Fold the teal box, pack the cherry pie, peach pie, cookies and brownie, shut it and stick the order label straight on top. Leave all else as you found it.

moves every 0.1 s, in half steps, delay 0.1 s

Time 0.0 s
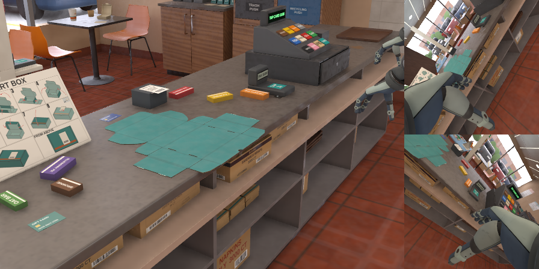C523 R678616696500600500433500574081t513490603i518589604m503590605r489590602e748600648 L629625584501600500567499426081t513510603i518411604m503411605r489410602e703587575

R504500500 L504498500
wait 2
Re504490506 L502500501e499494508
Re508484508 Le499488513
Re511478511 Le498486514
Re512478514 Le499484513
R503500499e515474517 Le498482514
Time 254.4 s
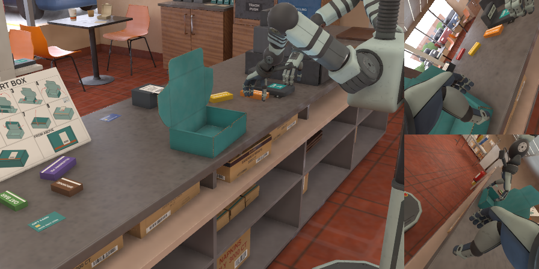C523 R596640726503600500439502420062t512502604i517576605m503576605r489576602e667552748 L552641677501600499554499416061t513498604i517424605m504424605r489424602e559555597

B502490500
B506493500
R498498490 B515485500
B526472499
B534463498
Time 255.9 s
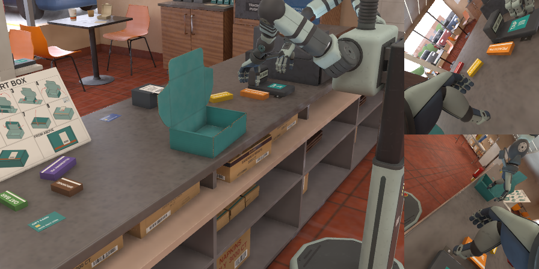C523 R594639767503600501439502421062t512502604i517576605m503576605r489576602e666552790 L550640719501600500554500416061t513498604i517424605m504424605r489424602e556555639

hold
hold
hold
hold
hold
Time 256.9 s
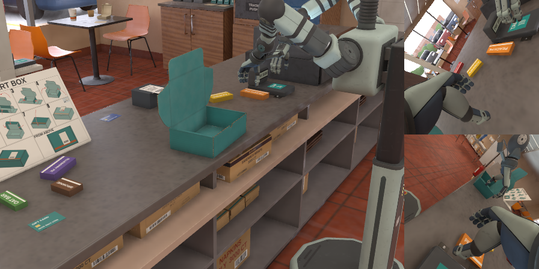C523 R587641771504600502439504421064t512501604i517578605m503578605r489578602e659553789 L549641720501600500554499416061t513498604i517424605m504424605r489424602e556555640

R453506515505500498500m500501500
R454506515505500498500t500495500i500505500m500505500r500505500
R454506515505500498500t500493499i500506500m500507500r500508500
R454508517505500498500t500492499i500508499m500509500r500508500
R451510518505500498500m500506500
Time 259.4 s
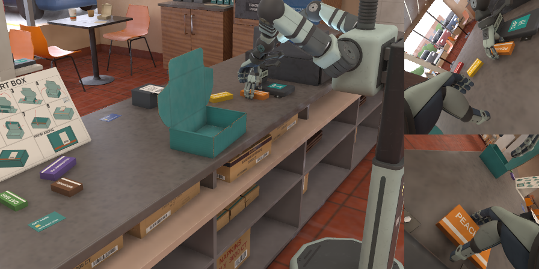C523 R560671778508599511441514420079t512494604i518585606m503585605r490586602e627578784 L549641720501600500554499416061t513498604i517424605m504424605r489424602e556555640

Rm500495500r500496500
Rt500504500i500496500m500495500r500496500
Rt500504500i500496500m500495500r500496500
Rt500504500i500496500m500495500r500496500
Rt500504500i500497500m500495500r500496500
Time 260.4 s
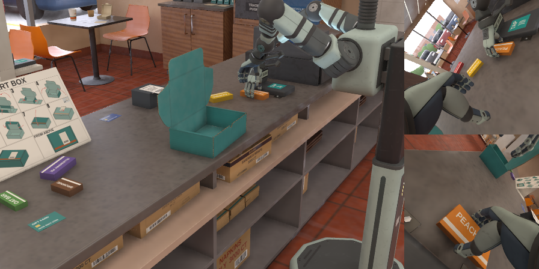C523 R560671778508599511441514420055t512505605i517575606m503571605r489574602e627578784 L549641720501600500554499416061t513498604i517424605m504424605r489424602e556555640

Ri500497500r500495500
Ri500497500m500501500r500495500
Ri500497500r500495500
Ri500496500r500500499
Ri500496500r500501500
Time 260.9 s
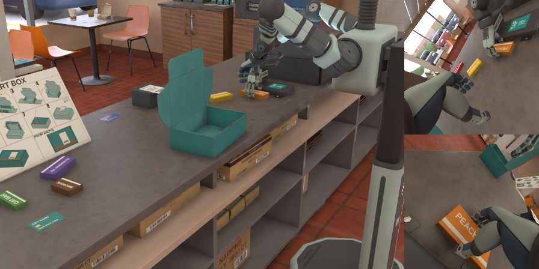C523 R560671778508599511441514420056t513502605i517570606m503571605r489568602e627578784 L549641720501600500554499416061t513498604i517424605m504424605r489424602e556555640

Ri500496500
Rt500504501i500499500m500499500r500499500
Rt500511500i500496499m500497499
Rt501518499i500493499m500495499r500498500
Rt501518499i500491499m500495499r500497500
Rt501517499i500489499m500494500
Ri500488499
Rt500517498m500494499
Rr500496499
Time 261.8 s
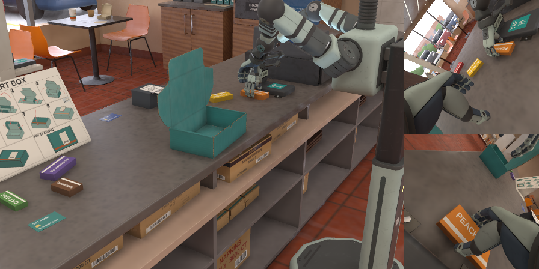C523 R560670778508599511441514420050t513506605i518568605m503569605r489568602e627578784 L549641720501600500554499416061t513498604i517424605m504424605r489424602e556555640

hold
hold
hold
R504498502
hold
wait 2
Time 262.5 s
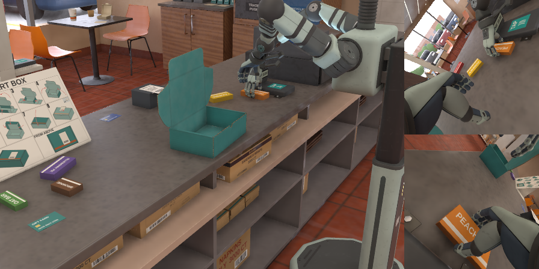C523 R561671779509599511441514420050t513505604i518568605m503568605r489567602e627579784 L549641720501600500554499416061t513498604i517424605m504424605r489424602e556555640

R503454499
R503412499
R515392495e535436500
R534400491
R552412490
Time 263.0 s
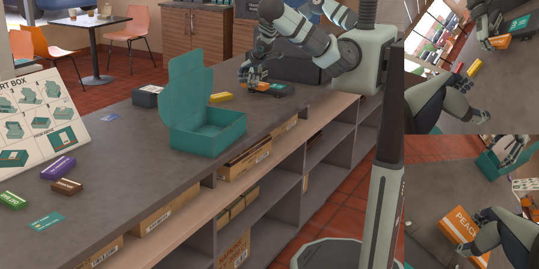C523 R561657779508599511441514420050t513505604i518568605m503568605r489567602e632569784 L549641720501600500554499416061t513498604i517424605m504424605r489424602e556555640

R568432488500498500500
R587458485
R599480481
R606490480
R607492478
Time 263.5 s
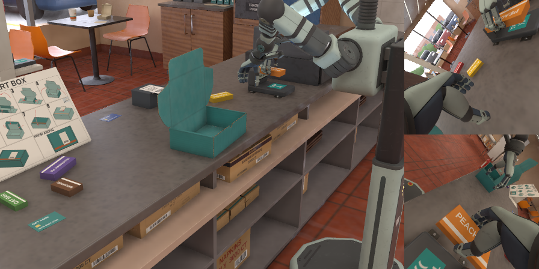C523 R580642775508599511442514420050t513505604i518568605m503568605r489567602e650553785 L549641720501600500554499416061t513498604i517424605m504424605r489424602e556555640

R607490478500498500500
R598492479e581482504
R563494485t499518499r501497500
hold
hold
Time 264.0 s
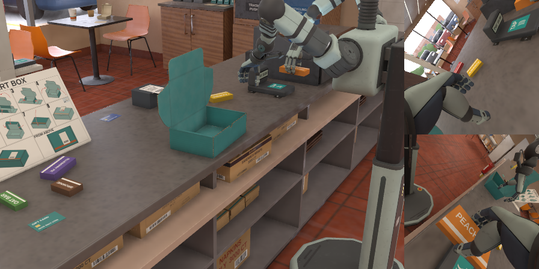C523 R605640770507599512442514419050t513505604i518568605m503568605r489567602e670547786 L550640720501600500554499416061t513498604i517424605m504424605r489424602e556555640

hold
R501498498
hold
L493498517t500502500i500497500m500497500r500497500
L474502552t500506500i500494500m500494500r500494500
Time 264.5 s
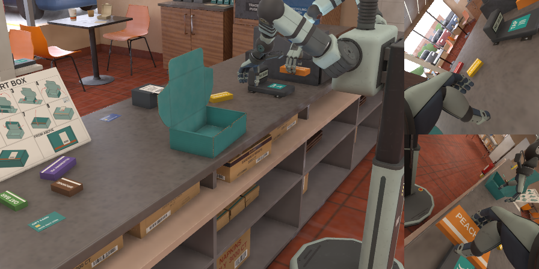C523 R605640771508599512443514419050t512505604i518567605m503568605r490567602e670546786 L549641720501600500554499416061t513498604i517424605m504424605r489424602e556555640

L458506580t500502500i500498500m500498500r500498500
L452506588t500504500i500496500m500496500r500496500
L452504588t500501500i500499500m500499500r500499500
L453504585t500505500i500495500m500495500r500495500
L454502583t500502500i500499500m500498500r500498500
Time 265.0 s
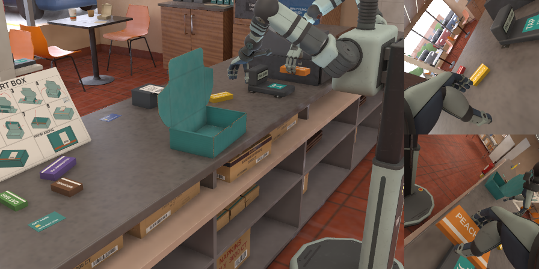C523 R605640771508599511442514419050t512505604i518567605m503568605r490567602e670546786 L538642739501600499554499416072t513503604i517418605m503419605r489418602e555558657

L454502583t500504500i500496500m500495500r500495500
L453504585t500505499i500495499m500494500r500494500
L453506586
L455520581
L460544570503498503500
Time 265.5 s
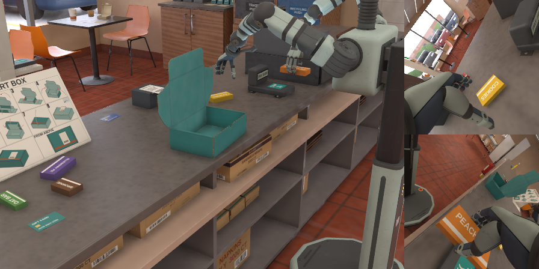C523 R605640771508599512442514419050t512505604i518567605m503568605r490567602e670546786 L526644762501600499553499416081t512509604i518412604m503412605r489411602e557566679

L471546548
L487526521
Rt501519499r500497500 L497504501502500501500
R502498494500500500500
hold
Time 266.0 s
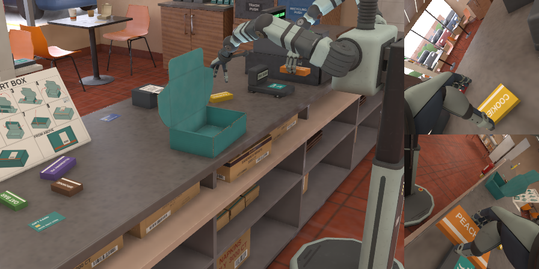C523 R605640771508599511442514419050t512505604i518567605m503568605r490567602e671546786 L520652773500600500554500416081t512510603i518411604m503411605r489410602e559577691

L502518494500498500500i500502501m500501500r500502500
L506556492500494500500t500495502i500505502m500503501
L508576491500494500500t500499500i500503501m500502500r500501500
L506572492m500501500r500503500e491550507
L504558495t500495501i500503500m500502500
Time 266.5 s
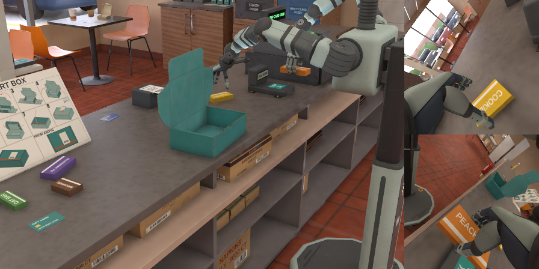C523 R605640771508599511442514419050t513505605i518568605m503568605r490567602e670546786 L521661772500600500556500417081t512508604i517415606m503413605r489412602e558582691

L502552494t500499500i500498499r500501500
L502538496t500497501i500497499r500501500
L502518496t500492502i500499500m500503500
Lt500484503i500504501m500505500
L502498496t500503500i500496499m500499500
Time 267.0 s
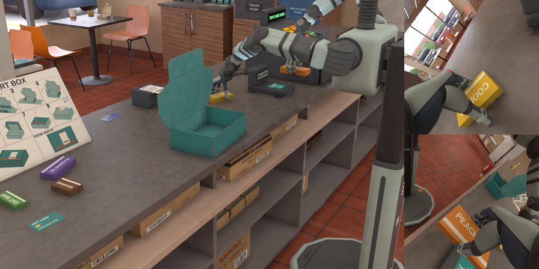C523 R605640771508599511443514419050t513505605i518568605m503568605r490567602e670546786 L521673772500600500556500417075t512504605i517418606m503415605r489414602e558590693

Lt500504498i500498499m500502500r500503500
Lt500505498m500504500r500505500
Lt500500499i500501499m500505500r500505500
Lt500498499i500503499m500505500r500505500
Lt500497500m500505500r500505500
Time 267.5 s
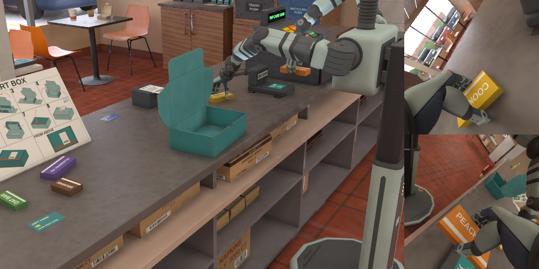C523 R605640771508599511443514419050t513505605i518568605m503568605r490567602e670546786 L521673772500600500556500417070t513502605i517418606m503420605r489419602e558590693

Lt500496500i500504500m500505500r500505500
Lt500495500i500505500m500505500r500505500
Li500506500m500505500r500505500
Lt500496500i500505500m500505500r500505500
Lt500496500i500505500m500505500r500505500
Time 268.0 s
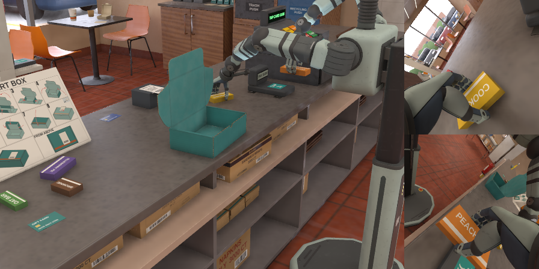C523 R605640771508599511442514419050t513505605i518568605m503568605r490567602e670546786 L521673772500600500556500417058t513496605i517425605m504427605r490426602e558590693

Lt500501500i500505500m500501500r500505500
Li500505500m500499500r500499500
Li500505500r500499500
Lt500497500i500501500m500501500r500501500
Lt500490500i500504500m500503499r500501500
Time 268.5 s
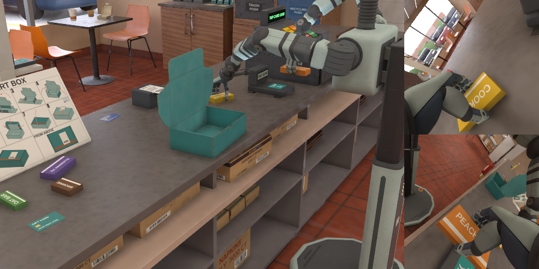C523 R605640771508599511443514419050t513505605i518568605m503568605r490567602e670546786 L521673772500600500556500417055t513497604i517431605m503428605r489429602e558590693

Lt501483499i500507499m500505499r500502500
Lt501481499i500509499m500505499r500503500
Li500510499
Lt500482498i500512499m500507499
hold
Lr500503500
hold
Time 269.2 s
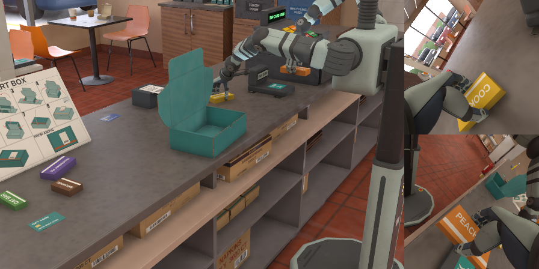C523 R605640771508599511443514419050t513505605i518568605m503568605r490567602e670546786 L521673772500600500556500417051t513495604i517432605m503431605r489431602e558590693

hold
hold
hold
L500496496
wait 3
Ri499490499m501496500 L502456496
L502412494
L508390486502504501500
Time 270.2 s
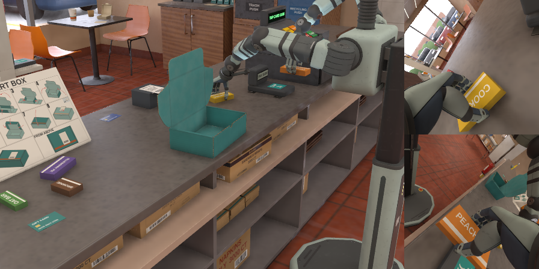C523 R605640771508599511443514419050t513505605i517568606m503568605r490567602e670546786 L521670772500600500556500417051t513495604i517432605m503431605r489431602e557588692

L517398475500512500500
L523404462500518500500
L527418451500524500500
R499498497 L538448431500534500500e480454418
L549478414498544499500e474472407
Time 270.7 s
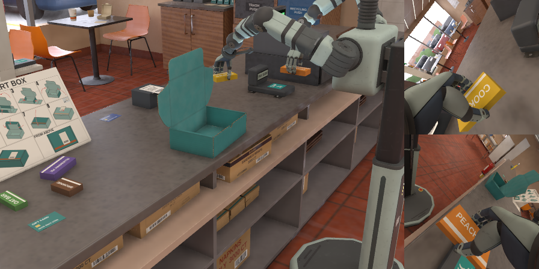C523 R605640771508599511442514419050t513505605i517568606m504568606r490568602e670546786 L525645765500600500546501411051t513495604i517432605m503431605r489431602e557568680

L554494408498550499500
L553496405500550500500
L555496406500550500500
L557496407498550499500
L556498409498550499500
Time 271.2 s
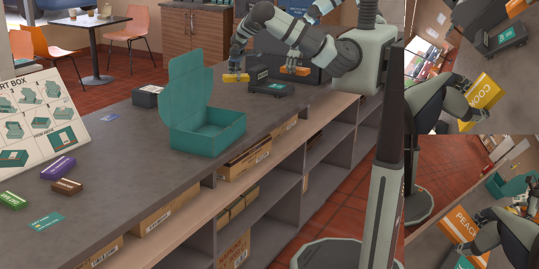C523 R605640771508599511442514419050t513505605i517568606m504568606r490568602e670546786 L538641742499600501505501400051t513495604i517432605m503431605r489431602e552561655

L554498408498550499500
L555498406498550499500
L555496406498550499500
L554496408500550500500e513504434
L552498413500546500500e512506440
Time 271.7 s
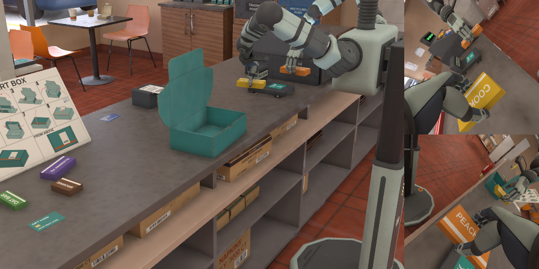C523 R605640771508599511442514419050t513505605i517568606m504568606r490568602e670546786 L553640718500600500461500408051t513495604i517432605m503431605r489431602e554559634

L534498445498530499500
L514500478
hold
hold
hold
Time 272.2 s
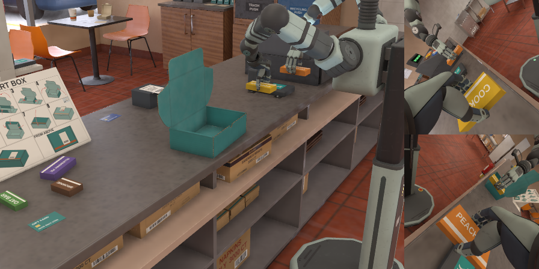C523 R605640770508599511442514419050t513505605i517568606m504568606r490568602e670546786 L560640706500600500442500419051t513495604i517432605m503431605r489431602e556560626

hold
B500502500
B498508501
L501498498 B496517502
B493527504
